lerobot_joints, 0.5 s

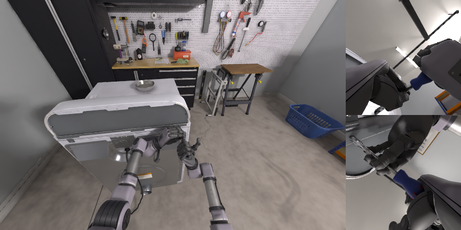R joints 26 -6 66 158 -80 93, 570 -83 971, 14 -34 93, 1 94 34, 14, tips 20 12 123, 22 43 65, 5 40 64, -11 37 61, -27 36 54. L joints 48 -4 43 122 -78 -97, 646 -56 901, 18 -98 -4, -1 4 -100, 0, tips 15 -44 123, 21 -50 125, 5 -48 123, -11 -52 121, -30 -54 109. Torso joints 262. Base. Head 0 40. Camera 245 -1 1385, 77 0 -64, 0 -100 0
{"right_j1.pos": 26.3, "right_j2.pos": -5.6, "right_j3.pos": 66.3, "right_j4.pos": 157.8, "right_j5.pos": -79.8, "right_j6.pos": 93.2, "right_grip.pos": 15, "right_thumb_x.pos": 20.1, "right_thumb_y.pos": 12.4, "right_thumb_z.pos": 122.5, "right_index_x.pos": 21.7, "right_index_y.pos": 43.1, "right_index_z.pos": 64.8, "right_middle_x.pos": 5.0, "right_middle_y.pos": 40.1, "right_middle_z.pos": 63.8, "right_ring_x.pos": -11.1, "right_ring_y.pos": 36.8, "right_ring_z.pos": 60.9, "right_little_x.pos": -26.8, "right_little_y.pos": 36.1, "right_little_z.pos": 54.3, "left_j1.pos": 48.5, "left_j2.pos": -4.2, "left_j3.pos": 42.7, "left_j4.pos": 122.4, "left_j5.pos": -78.2, "left_j6.pos": -96.6, "left_grip.pos": 0, "left_thumb_x.pos": 14.6, "left_thumb_y.pos": -43.8, "left_thumb_z.pos": 122.8, "left_index_x.pos": 20.7, "left_index_y.pos": -50.1, "left_index_z.pos": 125.0, "left_middle_x.pos": 5.0, "left_middle_y.pos": -47.7, "left_middle_z.pos": 123.5, "left_ring_x.pos": -11.2, "left_ring_y.pos": -52.1, "left_ring_z.pos": 121.1, "left_little_x.pos": -29.6, "left_little_y.pos": -54.5, "left_little_z.pos": 108.9, "t1.pos": 262.2, "forward.pos": 0.0, "left.pos": 0.0, "turn_left.pos": 0.0, "pan.pos": 0.0, "tilt.pos": 40.0}

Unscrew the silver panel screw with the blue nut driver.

{"right_j1.pos": 30.0, "right_j2.pos": -6.2, "right_j3.pos": 59.4, "right_j4.pos": 160.3, "right_j5.pos": -83.4, "right_j6.pos": 91.3, "right_grip.pos": 14, "right_thumb_x.pos": 20.0, "right_thumb_y.pos": 12.5, "right_thumb_z.pos": 122.6, "right_index_x.pos": 21.7, "right_index_y.pos": 39.2, "right_index_z.pos": 60.1, "right_middle_x.pos": 5.0, "right_middle_y.pos": 41.1, "right_middle_z.pos": 63.8, "right_ring_x.pos": -11.2, "right_ring_y.pos": 39.7, "right_ring_z.pos": 54.2, "right_little_x.pos": -27.1, "right_little_y.pos": 36.0, "right_little_z.pos": 54.2, "left_j1.pos": 49.1, "left_j2.pos": -2.3, "left_j3.pos": 42.6, "left_j4.pos": 124.0, "left_j5.pos": -78.9, "left_j6.pos": -96.2, "left_grip.pos": 0, "left_thumb_x.pos": 21.9, "left_thumb_y.pos": -82.3, "left_thumb_z.pos": 98.0, "left_index_x.pos": 18.6, "left_index_y.pos": -26.5, "left_index_z.pos": 111.9, "left_middle_x.pos": 5.0, "left_middle_y.pos": -40.3, "left_middle_z.pos": 118.1, "left_ring_x.pos": -11.2, "left_ring_y.pos": -48.3, "left_ring_z.pos": 119.4, "left_little_x.pos": -30.2, "left_little_y.pos": -52.4, "left_little_z.pos": 108.5, "t1.pos": 262.4, "forward.pos": -0.2, "left.pos": -0.2, "turn_left.pos": 0.0, "pan.pos": 0.1, "tilt.pos": 40.0}
